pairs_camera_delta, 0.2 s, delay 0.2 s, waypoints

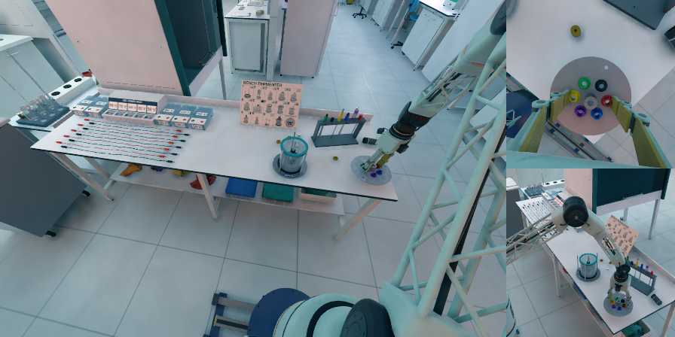R 656 -9 1008, 1 62 78, 90 -34 26, 105. Base. Camera 866, 0 -63 -78

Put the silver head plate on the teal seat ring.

position x=-50 y=-35 z=-26 rotation rx=-0.5 ry=+10.5 rz=+14.1 grip=-16 | base forward=+0 left=-1 turn_left=+0.0
